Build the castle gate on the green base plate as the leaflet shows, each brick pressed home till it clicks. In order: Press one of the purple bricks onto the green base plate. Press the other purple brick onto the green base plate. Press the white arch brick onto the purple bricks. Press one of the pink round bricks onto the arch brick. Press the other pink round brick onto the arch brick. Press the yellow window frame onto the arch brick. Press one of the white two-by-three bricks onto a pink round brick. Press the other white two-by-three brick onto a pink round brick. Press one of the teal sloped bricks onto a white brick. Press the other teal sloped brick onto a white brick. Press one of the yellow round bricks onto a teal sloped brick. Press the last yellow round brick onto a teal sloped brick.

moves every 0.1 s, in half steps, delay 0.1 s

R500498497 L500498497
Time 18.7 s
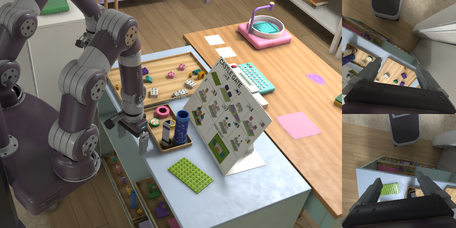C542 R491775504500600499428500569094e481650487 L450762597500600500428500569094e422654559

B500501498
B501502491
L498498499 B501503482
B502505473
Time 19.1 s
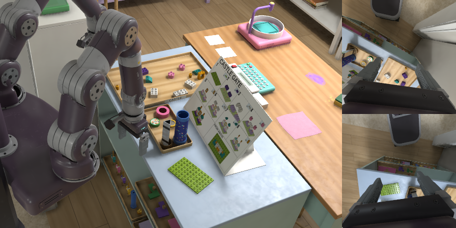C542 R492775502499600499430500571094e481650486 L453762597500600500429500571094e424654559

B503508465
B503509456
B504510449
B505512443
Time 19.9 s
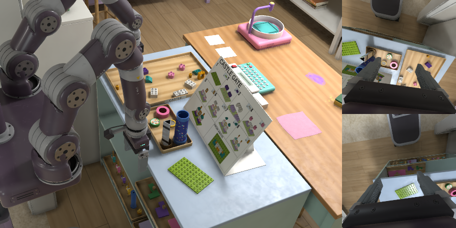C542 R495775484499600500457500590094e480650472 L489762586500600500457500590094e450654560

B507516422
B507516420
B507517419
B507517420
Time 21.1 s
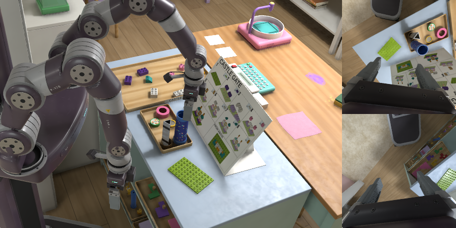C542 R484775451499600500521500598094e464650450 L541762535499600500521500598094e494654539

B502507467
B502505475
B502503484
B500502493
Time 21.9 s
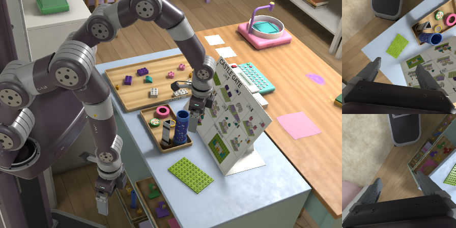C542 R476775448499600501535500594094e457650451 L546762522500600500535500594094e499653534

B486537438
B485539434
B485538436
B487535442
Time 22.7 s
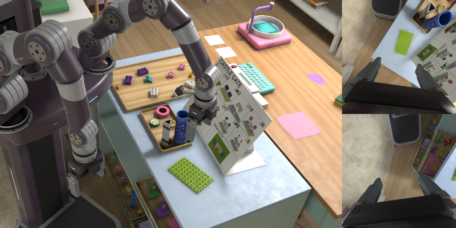C542 R459775461499600500561500579094e441650468 L547762512499600500561500579094e506654535

hold
hold
hold
hold
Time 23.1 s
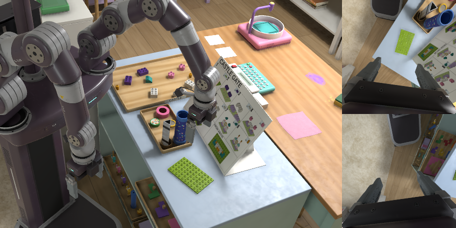C542 R459775460499600501561500579094e441650468 L547762511500600500561500579094e506654535

hold
hold
hold
R497502500 L497500500
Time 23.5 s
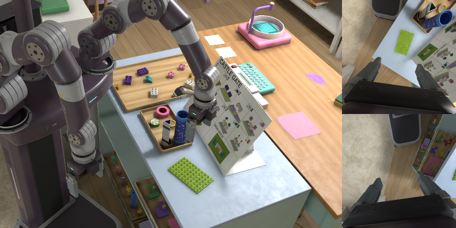C542 R459775460499600500561500579094e441650468 L547762511499600500561500579094e506654535

R499512501e500514500 L499510501e500514500
R499526501e500528500 L499526501e500530500
R497540500e501542499 L497540500e501542499
R497550500e507550495 L497550500e506548497
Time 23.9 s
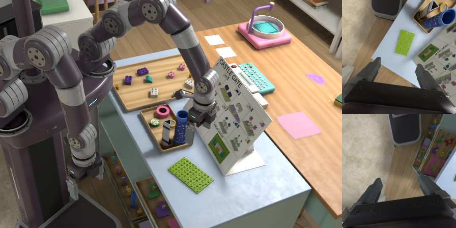C542 R459781460499600500561500579094e442656468 L547768511499600500561500579094e506659535

R497548500e506548497 L497548500e504546498
R499540501e501542499 L499540501e501542499
R499538501e500540500 L499538501e500542500
R497540500e500542500 L499538501e500542500
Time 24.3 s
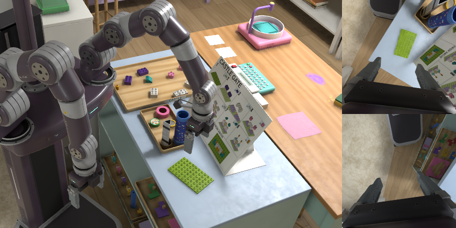C542 R459791460499600500561500579094e443666468 L547778511500600500561500579094e506669535

R497538500e499540501 L497536500e500542500
R499528501e492532503 L497528500e496536502
R499514501e492518503 L497514500e496522502
hold
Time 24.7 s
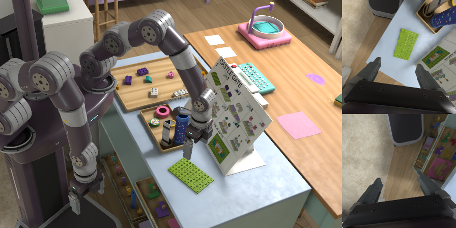C542 R459797460499600500561500579094e441673468 L547785511500600500561500579094e506676535

hold
hold
hold
hold
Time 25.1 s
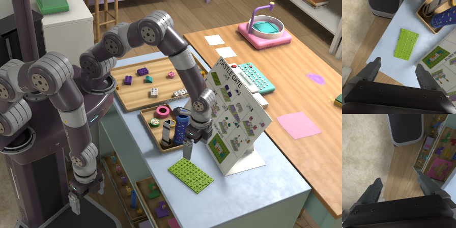C542 R459797460499600500561500579094e441673468 L547785511499600500561500579094e506676535

L499498501 E512500
E536501
E568503
E600504
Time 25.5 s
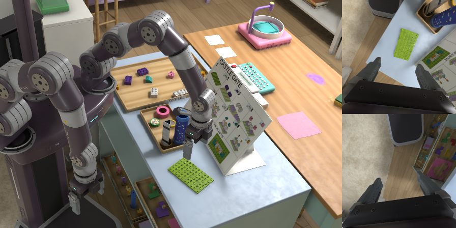C542 R459797460499600500561500579094e441673468 L547785511500600500561500579094e506676535

E625505
E641505
E646505
R498498501 E640505
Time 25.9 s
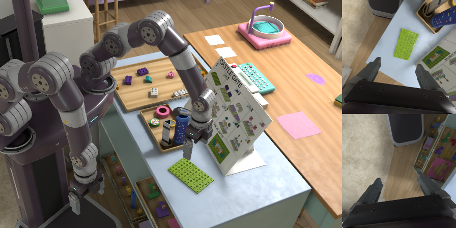C542 R459797460499600500561500579094e441673468 L547785511500600500561500579094e506676535

E621505
E593504
E558502
hold
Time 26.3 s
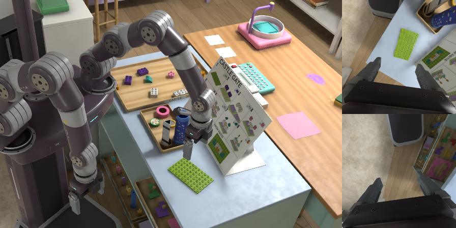C542 R459797460499600500561500579094e441673468 L547785511500600500561500579094e506676535

hold
hold
hold
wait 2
L488492521500492500460
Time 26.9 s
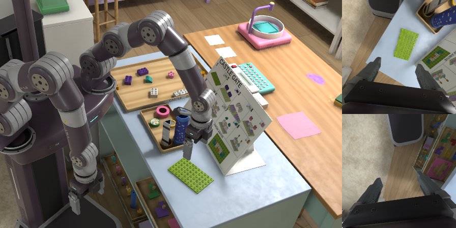C542 R459797460499600500561500579094e441673468 L547785511500600500561500579094e506676535

L477484543500482500460
L468480567500474500460
L462482584500468500500
L457486595502464501460
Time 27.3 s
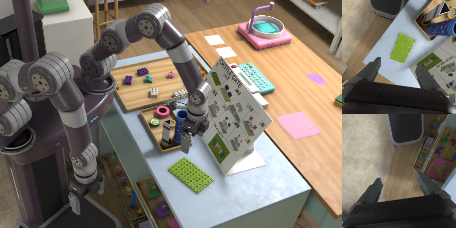C542 R459797460499600501561500579094e441673468 L542782522500600500548500588074e501669543

L458488600502462501500
L458494604502462501500
L458498604502462501500
L458502604502462501500
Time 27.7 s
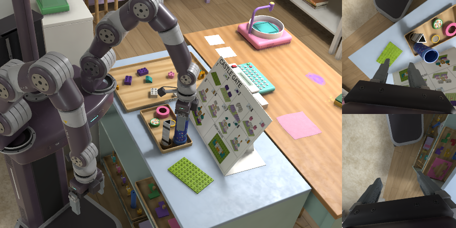C542 R459797460499600501561500579094e441673468 L533780544500600499521501598049e495663555

L460506605502460501500
L462510605502460501500
L462512605502460501500
L462514605502462501500
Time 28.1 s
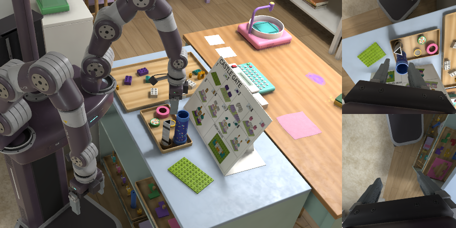C542 R459797460499600501561500579094e441673468 L525782566500600499492501600049e493662567

L462516605504462501500
L462520605504462501500
L460522605504462501500
L459522602504462501500
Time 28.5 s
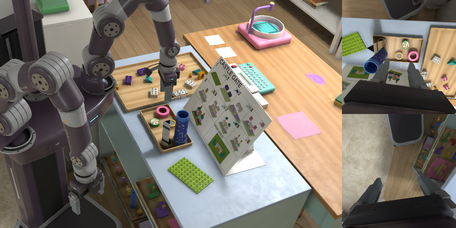C542 R459797460499600501561500579094e441673468 L517786589500600498463501593049e492664581

L457524601502462501500
L455528601502462501500
L455530601504462501500
L452530597504462501500
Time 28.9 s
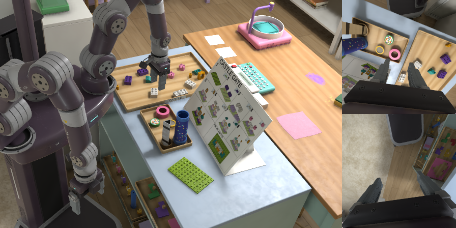C542 R459797460499600500561500579094e441673468 L509792611500600498438502578049e490670597

L449532594504462501500
L446534591504464501500
L443536589504464501500
L440540586502464501500
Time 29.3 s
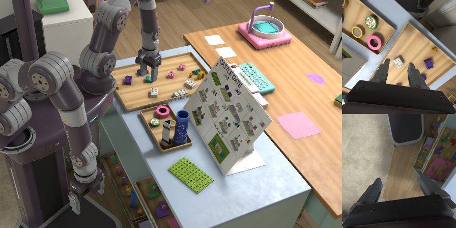C542 R459797460499600500561500579094e441673468 L498800631500600499419501558049e484678612

L436542583502464501500
L435542580502464501500
L435544576504464501500
L444538562504470501500
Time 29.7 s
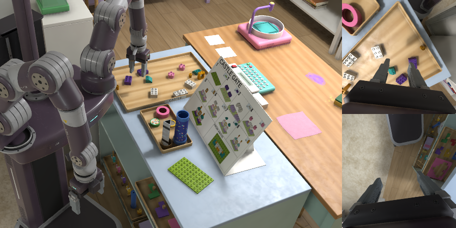C542 R459797460499600500561500579094e441673468 L486808647501600498407501537049e477685623

L460528545502478501500
L472518528502486501500
L484512515502492501500
L491506507
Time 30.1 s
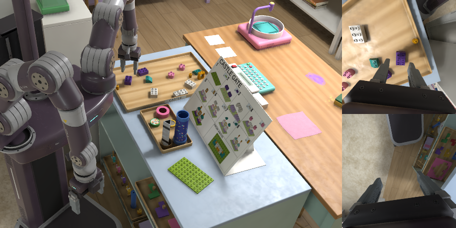C542 R459797460499600500561500579094e441673468 L477815658501600499402501519049e470694630

L497500501
hold
hold
hold
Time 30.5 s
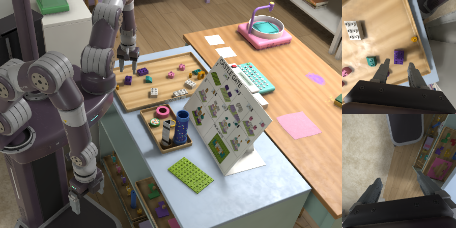C542 R459797460499600500561500579094e441673468 L476816658500600500402501519049e470694630

hold
hold
L499496497
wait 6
L501512496500494500500
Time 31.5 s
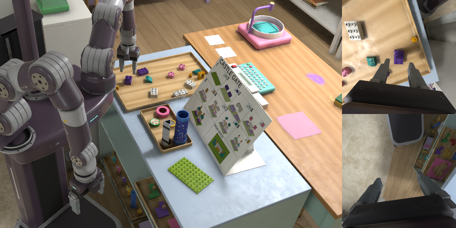C542 R459797460499600500561500579094e441673468 L476815658500600500402500519049e470694630

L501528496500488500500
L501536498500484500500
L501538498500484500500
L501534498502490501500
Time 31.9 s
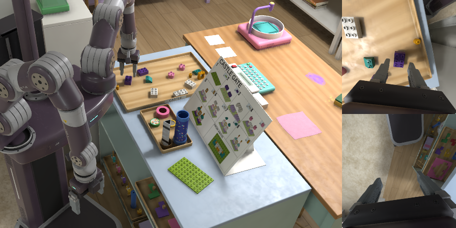C542 R459797460499600500561500579094e441673468 L476822658500600499400500509049e471700633

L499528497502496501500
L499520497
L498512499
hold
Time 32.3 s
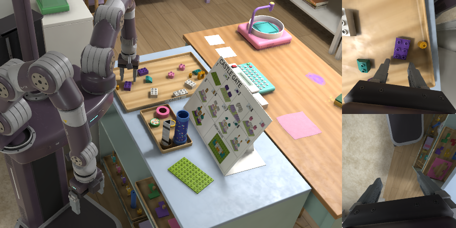C542 R459797460499600500561500579094e441673468 L476828657500600499400500506049e471705635

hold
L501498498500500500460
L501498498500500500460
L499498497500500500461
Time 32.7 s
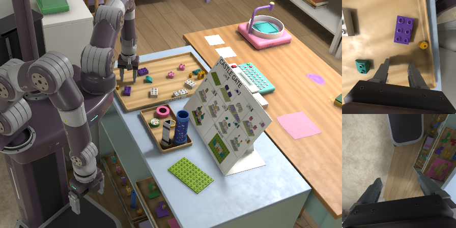C542 R459797460499600500561500579094e441673468 L477828658500600499400500506023e471705635

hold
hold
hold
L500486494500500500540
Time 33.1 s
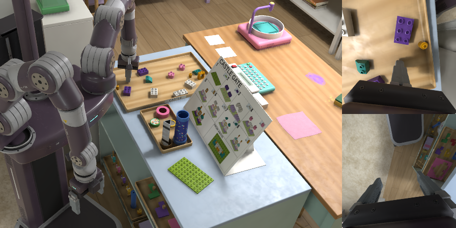C542 R459797460499600500561500579094e441673468 L476828657500600499400500506000e471705635

L499474485500500500540
L501470470500498500540
L501472458500498500519
L500478442
